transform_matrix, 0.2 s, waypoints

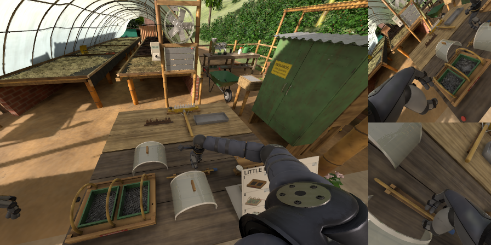R 465 -301 87, -48 15 -87, 83 -26 -50, 22, tips 15 28 125, 24 65 125, 6 65 125, -10 40 66, -22 39 60. L 419 330 378, 0 0 -100, -82 58 0, 29, tips 15 -25 124, 24 -69 125, 6 -69 125, -10 -40 66, -22 -39 60. Base. Head -28 38. Camera 126 -41 776, 69 -37 -62, -48 -88 0
right matrix: 0.302 0.825 -0.477 0.465 0.953 -0.260 0.152 -0.301 0.002 -0.501 -0.865 0.087; gripper: 0.022; thumb: 0.015 0.028 0.125; index: 0.024 0.065 0.125; middle: 0.006 0.065 0.125; ring: -0.010 0.040 0.066; little: -0.022 0.039 0.060
left matrix: -0.578 -0.816 0.000 0.419 -0.816 0.578 -0.002 0.330 0.002 -0.001 -1.000 0.378; gripper: 0.029; thumb: 0.015 -0.025 0.124; index: 0.024 -0.069 0.125; middle: 0.006 -0.069 0.125; ring: -0.010 -0.040 0.066; little: -0.022 -0.039 0.060
base: 0.000 0.000 0.000
head: -0.497 0.672

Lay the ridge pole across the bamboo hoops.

right matrix: 0.312 0.823 -0.476 0.465 0.950 -0.269 0.158 -0.301 0.002 -0.501 -0.865 0.075; little: -0.021 0.039 0.059
left index: 0.024 -0.068 0.125; middle: 0.006 -0.068 0.125; little: -0.021 -0.039 0.060
